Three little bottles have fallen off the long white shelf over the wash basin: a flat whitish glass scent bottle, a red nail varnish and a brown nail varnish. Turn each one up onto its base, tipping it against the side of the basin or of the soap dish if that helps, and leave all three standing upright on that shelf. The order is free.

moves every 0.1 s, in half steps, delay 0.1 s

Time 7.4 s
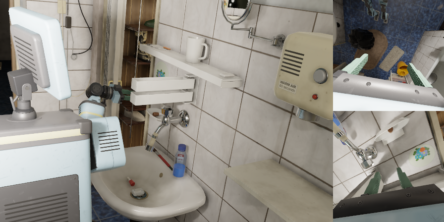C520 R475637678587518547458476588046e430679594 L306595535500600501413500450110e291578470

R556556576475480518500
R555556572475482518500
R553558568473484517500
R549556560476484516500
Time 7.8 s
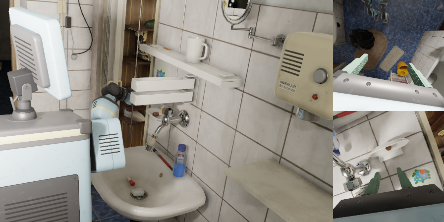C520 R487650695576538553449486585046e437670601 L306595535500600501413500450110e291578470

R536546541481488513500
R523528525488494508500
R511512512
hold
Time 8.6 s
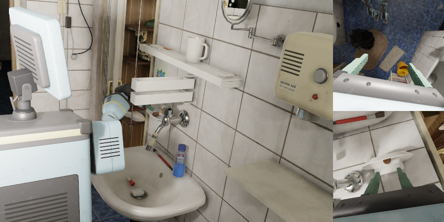C520 R495660705567553552443493582046e446661606 L306595535500600501413500450110e291578470

R526524519
R535532527
R537534528501500498500
R532530524
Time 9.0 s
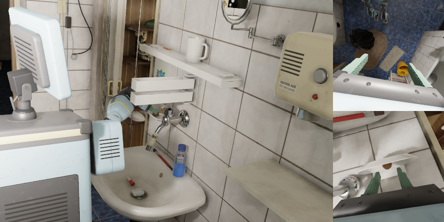C520 R502667711568552552443493582046e453657608 L306595535500600501413500450110e291578470

R523526519
R518518515
R512512510
R507506504
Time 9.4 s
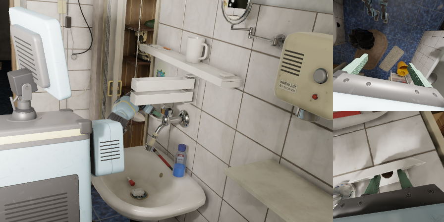C520 R506671714568552552443493582046e458652609 L306595535500600501413500450110e291578470

R502504501
hold
hold
R502500501500500500497
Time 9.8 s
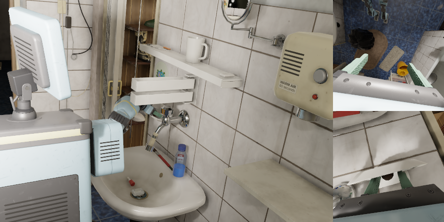C520 R507672714568552552443493582046e460650609 L306595535500600501413500450110e291578470

hold
R500500500500500500497
hold
R500500500500500500497
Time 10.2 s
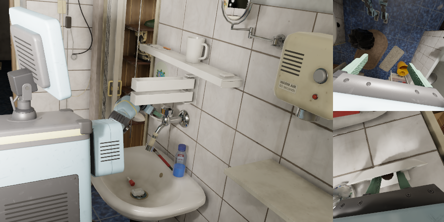C520 R507672714568552552443493582040e460650609 L306595535500600500413500450110e291578470

R500500500
R500500500500500500497
hold
R500500500500500500497
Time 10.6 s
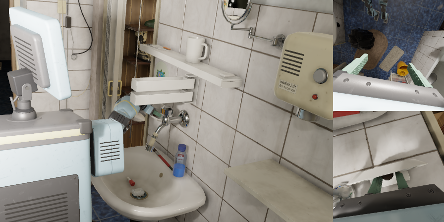C520 R507672714568552552443493582034e460650609 L306595535500600500413500450110e291578470

hold
R500500500500500500497
hold
R500500500500500500497
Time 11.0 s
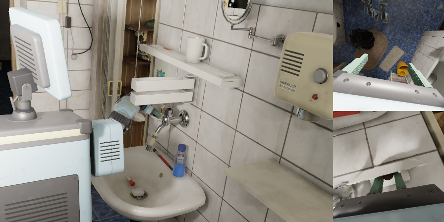C520 R507672714568552552443493582028e460650609 L306595535500600501413500450110e291578470

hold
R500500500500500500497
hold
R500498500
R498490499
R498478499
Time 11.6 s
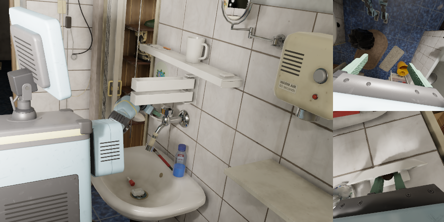C520 R507671714568552552443493582026e460650609 L306595535500600500413500450110e291578470

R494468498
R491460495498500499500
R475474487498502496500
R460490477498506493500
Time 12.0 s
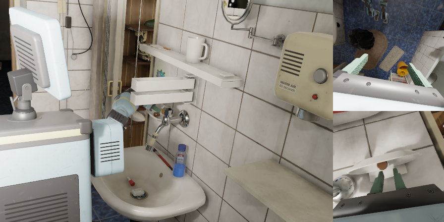C520 R505664713568552552443493582026e458649609 L306595535499600501413500450110e291578470

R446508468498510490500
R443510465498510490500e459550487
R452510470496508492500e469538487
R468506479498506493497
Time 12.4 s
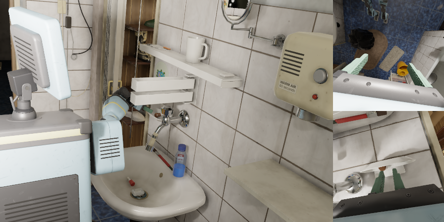C520 R494665706574548547447498585023e448659607 L306595535500600500413500450110e291578470

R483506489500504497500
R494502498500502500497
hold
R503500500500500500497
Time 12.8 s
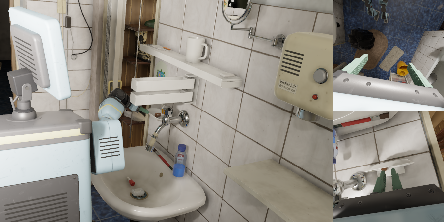C520 R490666704576547545449500586017e445662606 L306595535500600501413500450110e291578470

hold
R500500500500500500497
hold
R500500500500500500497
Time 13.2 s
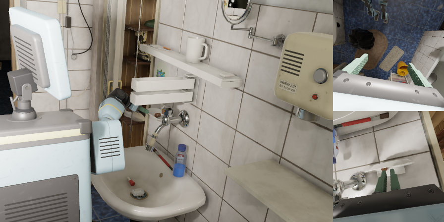C520 R491666704576547545450500586011e445662606 L306595535500600501413500450110e291578470

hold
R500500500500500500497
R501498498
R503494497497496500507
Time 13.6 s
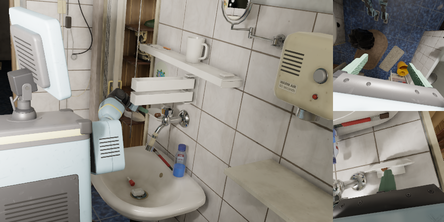C520 R491666704576547545450500586000e445662606 L306595535500600500413500450110e291578470

R505490491496490502523
R509484486495484503500
R514480486495480503529
R519484490495478503500
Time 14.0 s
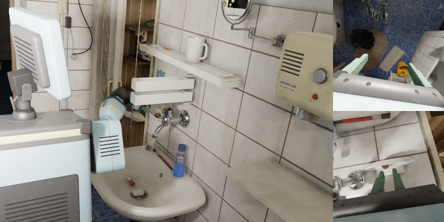C520 R492663702571550550442502581029e444666604 L306595535500600500413500450110e291578470

R518490494497480503509
R514498499499486502500
R510502501
R506500502499498502500
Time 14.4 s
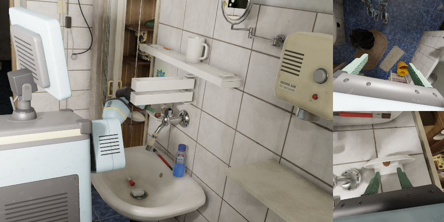C520 R496662701563552557432502573046e445669603 L306595535500600500413500450110e291578470

hold
hold
hold
R506506505
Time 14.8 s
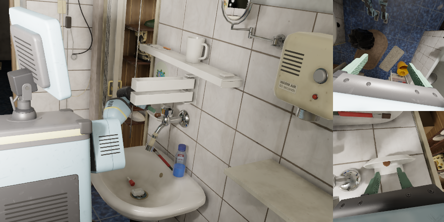C520 R496661701563552557432502573046e446669603 L306595535500600501413500450110e291578470

R515512513
R530520523
R540528531
R543530533
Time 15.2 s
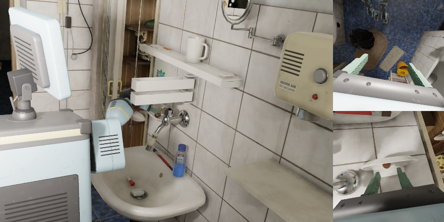C520 R501665705563552557432502573046e448668604 L306595535500600501413500450110e291578470

R537526531
R529520524
R520516517
R511510512
